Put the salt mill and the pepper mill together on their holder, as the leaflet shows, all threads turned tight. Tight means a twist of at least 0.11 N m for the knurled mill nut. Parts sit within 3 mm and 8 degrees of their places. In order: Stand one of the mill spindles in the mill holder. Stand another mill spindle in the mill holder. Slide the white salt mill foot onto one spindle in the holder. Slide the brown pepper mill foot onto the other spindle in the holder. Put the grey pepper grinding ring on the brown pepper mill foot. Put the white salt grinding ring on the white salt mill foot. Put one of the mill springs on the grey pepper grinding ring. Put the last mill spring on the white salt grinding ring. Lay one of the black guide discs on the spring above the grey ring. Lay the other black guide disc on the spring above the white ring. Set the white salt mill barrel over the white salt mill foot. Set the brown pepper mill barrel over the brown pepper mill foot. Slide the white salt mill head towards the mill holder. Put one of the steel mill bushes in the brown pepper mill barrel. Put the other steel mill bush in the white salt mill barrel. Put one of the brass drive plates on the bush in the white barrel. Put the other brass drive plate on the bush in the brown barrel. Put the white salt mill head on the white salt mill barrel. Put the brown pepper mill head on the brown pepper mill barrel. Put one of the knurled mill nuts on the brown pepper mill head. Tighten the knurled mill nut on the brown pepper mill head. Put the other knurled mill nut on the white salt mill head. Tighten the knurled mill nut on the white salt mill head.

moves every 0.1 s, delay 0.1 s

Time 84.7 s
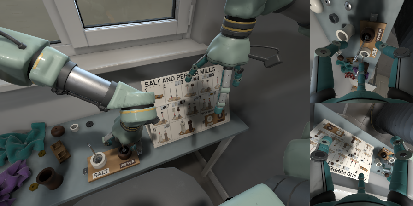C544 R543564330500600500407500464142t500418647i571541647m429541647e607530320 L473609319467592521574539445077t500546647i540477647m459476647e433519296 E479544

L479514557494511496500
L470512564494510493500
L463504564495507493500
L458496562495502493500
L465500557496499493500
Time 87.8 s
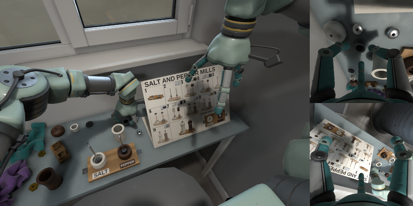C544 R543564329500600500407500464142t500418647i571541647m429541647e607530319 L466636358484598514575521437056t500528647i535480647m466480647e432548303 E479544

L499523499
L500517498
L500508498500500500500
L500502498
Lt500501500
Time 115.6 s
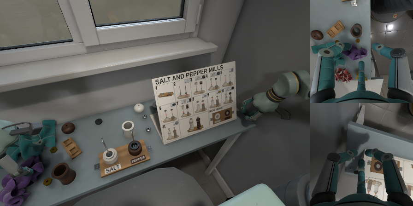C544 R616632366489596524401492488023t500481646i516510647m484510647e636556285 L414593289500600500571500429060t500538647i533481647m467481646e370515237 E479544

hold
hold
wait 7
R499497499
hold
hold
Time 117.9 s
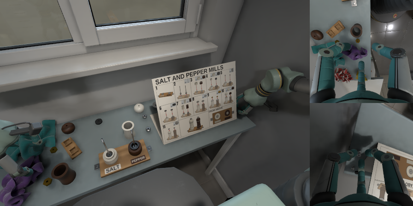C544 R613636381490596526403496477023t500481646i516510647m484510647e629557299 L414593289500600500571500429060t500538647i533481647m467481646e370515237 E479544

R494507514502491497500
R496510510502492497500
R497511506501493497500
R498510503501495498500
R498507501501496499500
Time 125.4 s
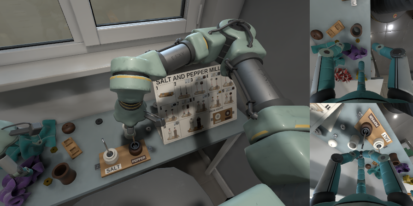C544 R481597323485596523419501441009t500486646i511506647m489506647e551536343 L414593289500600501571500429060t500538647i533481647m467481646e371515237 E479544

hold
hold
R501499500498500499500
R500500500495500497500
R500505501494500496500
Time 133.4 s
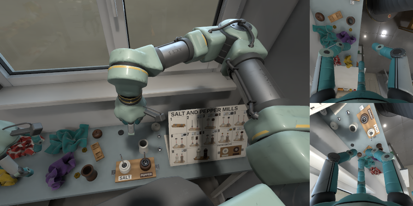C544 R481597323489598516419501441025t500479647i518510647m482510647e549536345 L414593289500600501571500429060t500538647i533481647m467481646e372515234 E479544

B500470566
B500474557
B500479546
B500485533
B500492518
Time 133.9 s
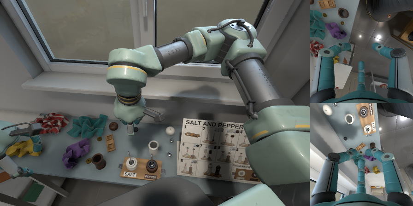C544 R481597323489598516419501441025t500479647i518510647m482510647e549536343 L414593289500600501571500429060t500538647i533481647m467481646e370515236 E479544

hold
hold
hold
hold
hold
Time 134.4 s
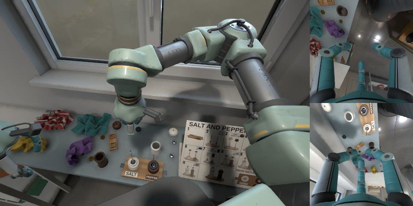C544 R481597323490598516419501441025t500479647i518510647m482510647e551536343 L414594289500600501571500429060t500538647i533481647m467481646e371515237 E479544

hold
R511500501499503501500
R520502504498506501500
R537505508495511502500
R552507511493516503500
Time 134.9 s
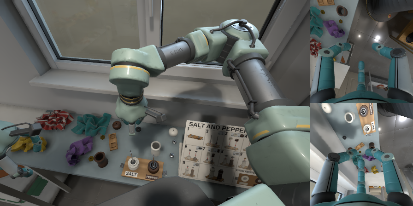C544 R484598324489598515417500444025t500479647i518510647m482510647e557537343 L414593289500600501571500429060t500538647i533481647m467481646e371515237 E479544

R565508513492520504500
R571509514491521503500
R572509515491522503500
R571510515490522502500
R571509515491522502500
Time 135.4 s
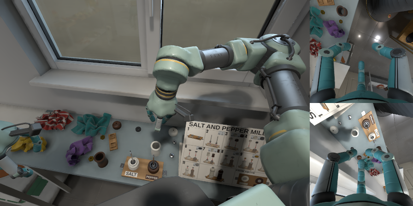C544 R509601329488599507405490469025t500479647i518510647m482510647e589546335 L414593289500600501571500429060t500538647i533481647m467481646e370515237 E479544

R570509514491522501500e570512458
R571508513491521501500e563508454
R571508513491520500500
R571507513492520499500
R571506512492520499500
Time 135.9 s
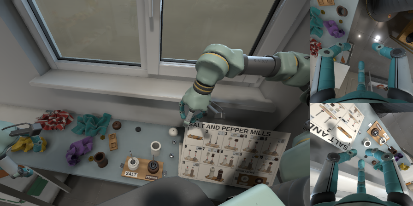C544 R538606336487599497401487500025t500479647i518510647m482510647e616550317 L414593289500600501571500429060t500538647i533481647m467481646e370515237 E479544

R571504511493519498500
R572503510493517498500
R572502509494516497500
R572501508495515497500
R572499507495515496500
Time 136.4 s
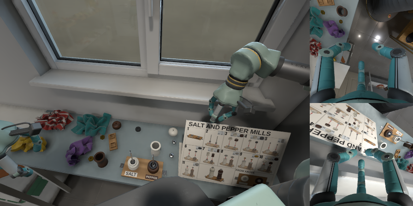C544 R566607341487599491404490526025t500479647i518510647m482510647e629553299 L414593289500600501571500429060t500538647i533481647m467481646e370515237 E479544

R572498506496514496500
R571496504497512495500
R571495503498511495500
R571494502498510495500
R571494502498509495500
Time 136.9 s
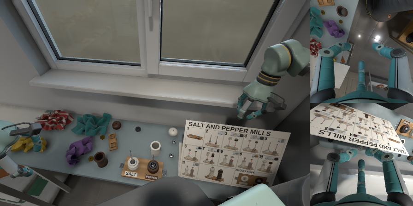C544 R596607343490599488410496543025t500479647i518510647m482510647e635554287 L414593289500600500571500429060t500538647i533481647m467481646e370515237 E479544

R571496502499509495500
R571500501499509494500
R567505501499508495500e502503494 Le500501502
R561509499499507495500
R548509499499506496500
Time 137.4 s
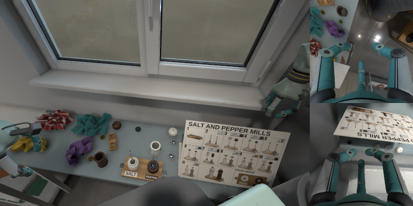C544 R624607345495599487416503554025t500479647i518510647m482510647e637554283 L414593289500600500571500429060t500538647i533481647m467481646e370515237 E479544

R534508499
R519504499
hold
hold
hold
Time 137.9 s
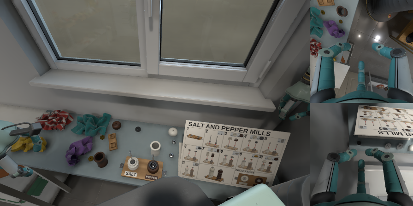C544 R636610345497599486418506557025t500479647i518510647m482510647e636555283 L414593289500600500571500429060t500538647i533481647m467481646e370515237 E479544

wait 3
R498498498
hold
hold
R498498498
hold
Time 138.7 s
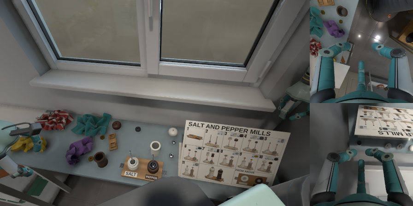C544 R635610345497599486418506557025t500479647i518510647m482510647e637555282 L414593289500600500571500429060t500538647i533481647m467481646e370515237 E479544

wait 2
R506501498500501498500
R512504497499502495500
R520514496498503493500
R525524495498504493500
R524535495498504495500
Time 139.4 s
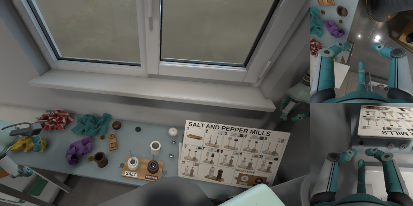C544 R641614344503599484420512559025t500479647i518510647m482510647e637555283 L414593289500600501571500429060t500538647i533481647m467481646e370515237 E479544

R520542495499504497500
R515547496500503500500
R512549496501503501500
R510549496501503502500
R507550496501502503500
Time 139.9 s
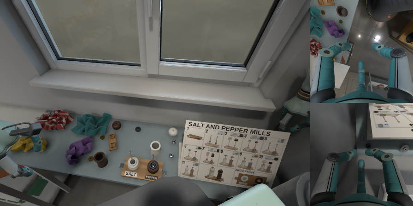C544 R647631343503598483423513563025t500479647i518510647m482510647e635556286 L414593289500600500571500429060t500538647i533481647m467481646e369515237 E479544

R503550495501499505500
R499550494501497506500
R497549493501496505500
R497549492500497504500
R498550491499498502500
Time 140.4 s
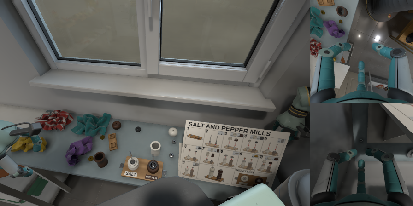C544 R647652341497599483421508561025t500479647i518510647m482510647e632559293 L414593289500600500571500429060t500538647i533481647m467481646e370515237 E479544

R500550491
R500548491499499501500
R501544492
R501534493499500501500
R500524494
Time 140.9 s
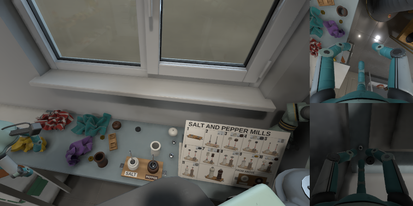C544 R648672338495598481420507560025t500479647i518510647m482510647e625569303 L414593289500600500571500429060t500538647i533481647m467481646e370515237 E479544

R500513496
hold
hold
hold
hold
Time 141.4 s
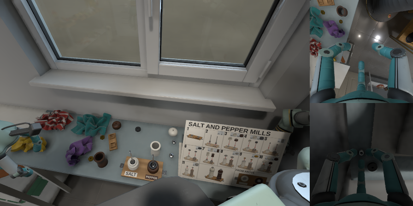C544 R648677338494598481420507560025t500479647i518510647m482510647e624572304 L414593289500600501571500429060t500538647i533481647m467481646e370515237 E479544

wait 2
R499506500500500499500
R499512500
R498516500
R499515499
R499510499
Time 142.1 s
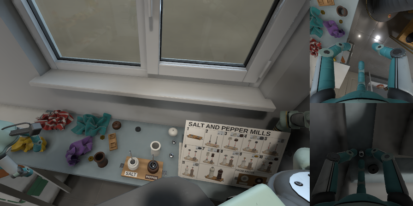C544 R648682338495598480420508560025t500479647i518510647m482510647e621577306 L414593289500600500571500429060t500538647i533481647m467481646e370515237 E479544

hold
hold
hold
hold
Rt500506499i494497499m506497499
hold
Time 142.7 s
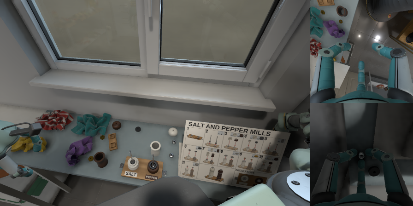C544 R648684338495598480420508560024t500480647i517509647m483510647e620578307 L414593289500600501571500429060t500538647i533481647m467481646e370515237 E479544

Rt500505500
Rt500504500i495498500m504497500
Rt500504500i496498500m504498500
Rt500505500i496498500m504497500
Rt500502499i497498498m503498498
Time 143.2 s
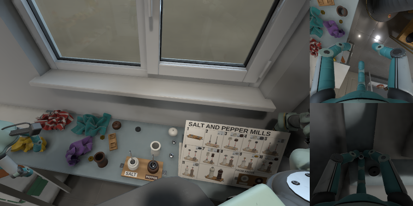C544 R648683338495598480420508560011t500487647i511507647m488507647e620578307 L414593289500600500571500429060t500538647i533481647m467481646e370515237 E479544

Rt500505497i493496495m507496495
hold
Rm506496496
Ri495497497
hold
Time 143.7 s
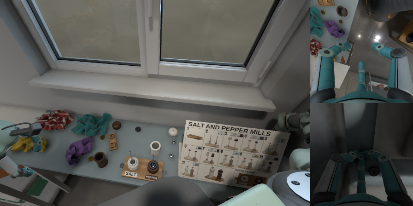C544 R648684338495598480420508560010t500487646i510506646m489507646e620578307 L414593289500600500571500429060t500538647i533481647m467481646e370515237 E479544

hold
R499489498501499500500
R499479498
R498462498503499499500
R497449498504500498500
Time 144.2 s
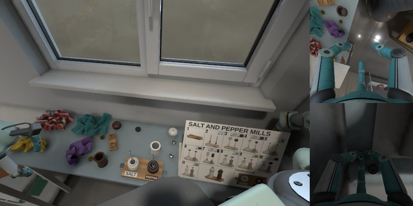C544 R648679338496598481420508559010t500487646i511506646m489507646e623572304 L414593289500600500571500429060t500538647i533481647m467481646e370515237 E479544

R498439500504500498500
R499435503503500497500
R501434507502500497500
R503434509500500496500
R502434510
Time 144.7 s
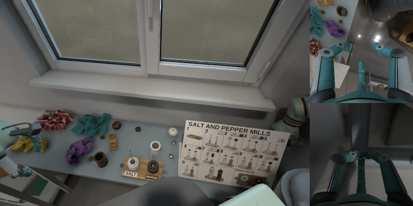C544 R648651341500599485420509559010t500487646i511506646m489507646e633558290 L414593289500600501571500429060t500538647i533481647m467481646e370515237 E479544

R500434510499499497500
R495434507499499497500
R491434505498499497500
R485435501498498497500e503496492
R478437500e502497494
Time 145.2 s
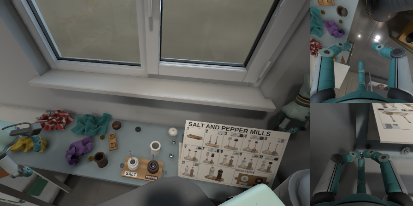C544 R646628343504599484420512558010t500487646i511506646m489507646e636555284 L414593289500600500571500429060t500538647i533481647m467481646e369515237 E479544

R467446499499496498500e501498497
R455455499499494499500e500497503
R444467500498493500500e497498509
R437476501498492501500
R432483502498491501500
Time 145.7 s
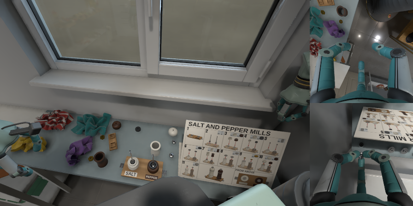C544 R628611344506598483416514552010t500487646i511506646m489507646e636554284 L414593289500600501571500429060t500538647i533481647m467481646e370515237 E479544

R428488503498491502500
R426491503499490502500
R425494503499490502500
R425496502499490502500
R425498502498491503500
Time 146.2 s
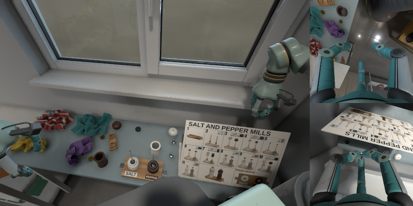C544 R599608345507598483409514540010t500487646i511506646m489507646e631554295 L414593289500600500571500429060t500538647i533481647m467481646e370515237 E479544

R425499502499491503500e474498543 Le500501502
R425500502499491503500
R425502500499491502500
R425503498499492502500
R425506496499492502500
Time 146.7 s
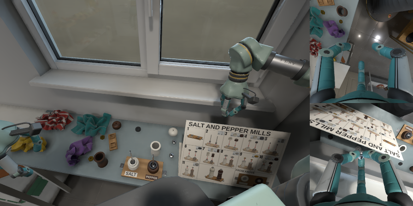C544 R569609346507598482405512528010t500487646i511506646m489507646e620554312 L414593289500600500571500429060t500538647i533481647m467481646e370515237 E479544

R426507494499493502500
R426509493499493502500
R426510491499494502500
R427512489500495502500
R428514487500495502500
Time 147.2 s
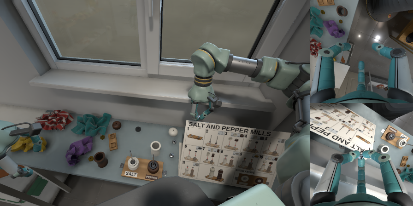C544 R540613344506598481402510519010t500487646i511506646m489507646e601558329 L414593289500600500571500429060t500538647i533481647m467481646e370515237 E479544

R429516484500496502500
R430518483500496501500
R431520481500497501500
R432522479
R433523477500499501500
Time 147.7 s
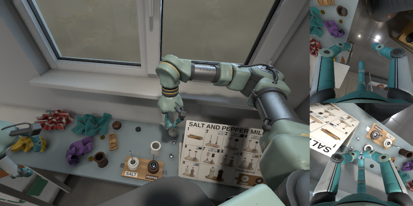C544 R511620337506598481401509514010t500487646i511506646m489507646e577567339 L414593289500600501571500429060t500538647i533481647m467481646e370515237 E479544

R433524476500499501500t500505497i496497498
R434524476
R435524477500499501500
R438524478500499501500
R444524480
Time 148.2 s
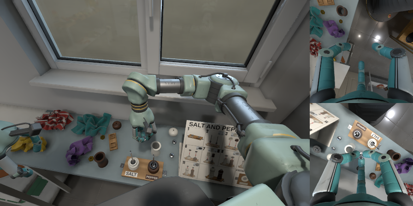C544 R482632327506598481401509512010t500487646i511506646m489507646e551576342 L414593289500600501571500429060t500538647i533481647m467481646e370515237 E479544

R458522485
R474519490
R488512495501499501500
R497506497
hold
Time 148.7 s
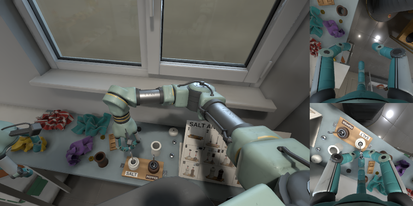C544 R473638324506598481401508511010t500487646i511506646m489507646e540582339 L414593289500600501571500429060t500538647i533481647m467481646e371515237 E479544

R502499499500500500500
hold
hold
hold
hold
R502499499
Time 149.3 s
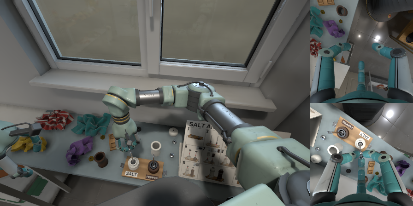C544 R473638324506598481401508511010t500487646i511506646m489507646e540582339 L414593289500600501571500429060t500538647i533481647m467481646e371515237 E479544

R503499500
hold
hold
Rt500505498i495498498
hold
hold
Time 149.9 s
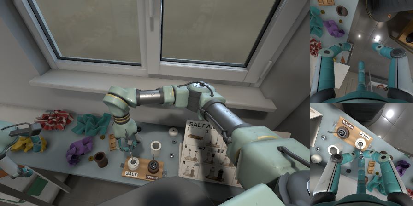C544 R474638324506598481401508511010t500487646i511506646m489507646e540582339 L414593289500600501571500429060t500538647i533481647m467481646e370515237 E479544

R502501498502500501500
R503504497504500502500
R503509497504500502500
R503513497
R502513498502500501500
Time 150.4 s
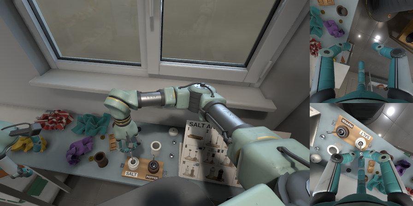C544 R474641324504599485401506512010t500487646i511507646m489507646e541583339 L414593289500600501571500429060t500538647i533481647m467481646e370515237 E479544

R502510498
R501505499
hold
hold
hold
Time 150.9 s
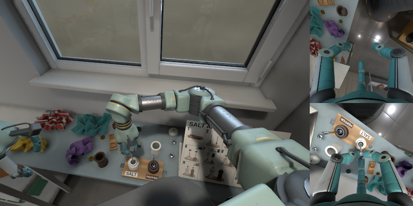C544 R474644324504599486401506512010t500487646i511507646m489507646e542585338 L414593289500600501571500429060t500538647i533481647m467481646e371515237 E479544

R501509500
R501520500
R501538500
R501550500
R502554499
R502549499t500504498i494496497
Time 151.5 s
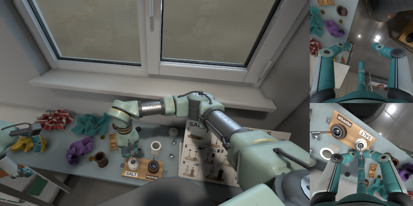C544 R474656324504599485401506512010t500487646i511507646m489507646e542594335 L414593289500600501571500429060t500538647i533481647m467481646e371515237 E479544

R501537499
R501526499
R501515499
hold
hold
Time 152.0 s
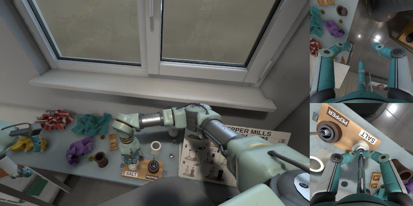C544 R474669324504599485401506512010t500487646i511506646m489507646e541600331 L414593289500600501571500429060t500538647i533481647m467481646e371515237 E479544

hold
hold
Rt500502499i497499499m503498499
R501497500t500501500i499500500m501500500
Rt500498500i501501500m499501500
R501494500t500497500i503501500m498501500
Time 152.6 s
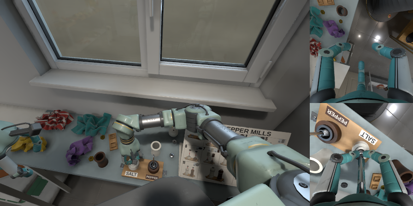C544 R474669324504599486401506512012t500486646i511507647m488507647e541600332 L414593289500600501571500429060t500538647i533481647m467481646e371515237 E479544

R502487499t500496500i504502500m497502500
R502475499t500492500i508504500m493504500
R502458499t500484500i514508500m486508500
R502442499i514508500m486508500
R506432500t500490500
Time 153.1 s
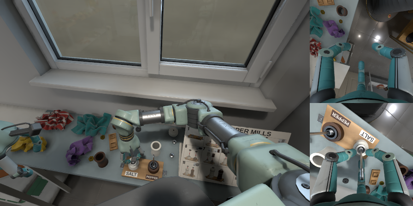C544 R474658324504599486401506512039t500471646i523513646m477514646e542594335 L414593289500600501571500429060t500538647i533481647m467481646e370515237 E479544

R513430501500501499500
R529436503500502499500m498501500
R543444505500504499500
R557454507500505499500
R564461508500505499500
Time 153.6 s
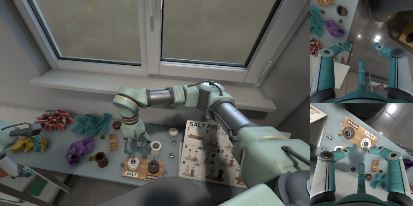C544 R486634326504599486401506515050t500468646i529516646m472517646e553579341 L414593289500600501571500429060t500538647i533481647m467481646e371515237 E479544

R568466509500506499500
R569468509500506499500
R569470508500506499500
R569472507500506498500
R570474507500506498500
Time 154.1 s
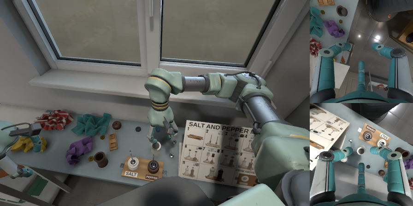C544 R512621330504599486403507523050t500468646i529516646m472517646e580570338 L414593289500600501571500429060t500538647i533481647m467481646e370515237 E479544

R571476506500506498500
R572478505500507499500
R572480504500507499500
R573483503500507499500
R573484503500507498500
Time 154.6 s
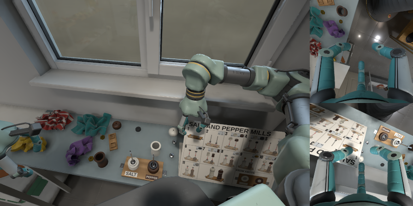C544 R541613333504599486406508532050t500468646i529516646m472517646e607562324 L414593289500600501571500429060t500538647i533481647m467481646e370515237 E479544

R573485503500507498500
R573486503500507498500
R574488504500507499500
R574490504501506499500
R574493505501506499500
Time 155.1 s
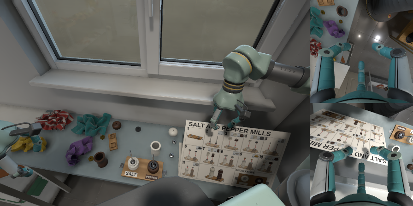C544 R571608335504599486409509541050t500468646i529516646m472517646e626555304 L414593289500600501571500429060t500538647i533481647m467481646e370515237 E479544

R574496505501506498500
R574498506500506498500
R574499506500506498500
R574500507500506499500
R574500507500506499500e511497475
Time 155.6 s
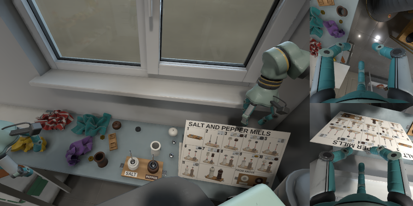C544 R600608338504599485413510549050t500468646i529516646m472517646e635552287 L414593289500600501571500429060t500538647i533481647m467481646e370515237 E479544

R574500507501506499500e508499479
R573500506501505498500
R570500505501505498500
R565500505500505498500
R552499504
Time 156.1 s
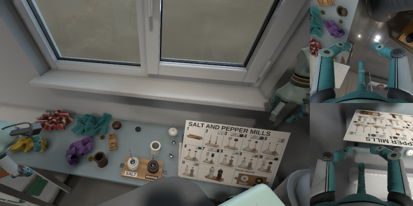C544 R632608342503599485418511556050t500468646i529516646m472517646e637552280 L414593289500600501571500429060t500538647i533481647m467481646e369515237 E479544

R537499503500503499500
R521499501
hold
hold
hold
